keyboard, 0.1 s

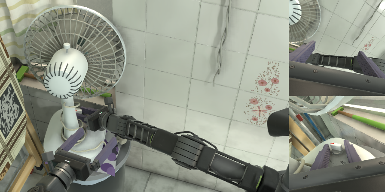R -230 1455 1219, -73 38 56, 65 18 74, 38. L -121 1140 859, 50 7 86, 84 -25 -47, 110. Camera 1928, 1 74 67, 100 -2 0

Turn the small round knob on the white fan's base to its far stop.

R> d4 r2 s2 q1
